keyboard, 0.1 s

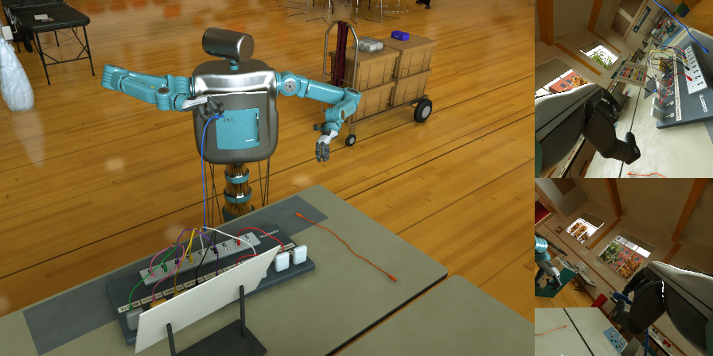R -168 713 1543, 70 67 -25, 62 -74 -24, 2, tips 19 34 107, 19 56 107, 6 45 62. L 221 936 1609, -2 89 -46, 41 43 80, 29, tips 15 -17 107, 16 -78 108, 6 -43 75. Base. Camera 1244, 0 53 85, 100 0 0

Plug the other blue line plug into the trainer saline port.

R> r25 s1 x2 L> a19 r7 s6 k2 e3 l2 x1
